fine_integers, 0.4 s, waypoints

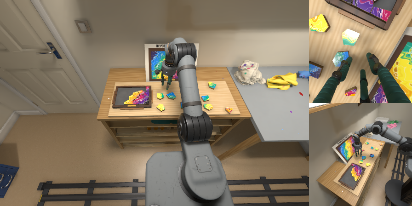R 688 56 88, 0 2 -100, 42 91 2, 48. Base. Camera 12 167 813, 58 -2 -82, -3 -100 0
68842,5561,8811,-6737,-30678,-337,4835,0,0,0

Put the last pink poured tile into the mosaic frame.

70901,-5391,8737,-13021,-28576,10,4837,-4,-46,-2
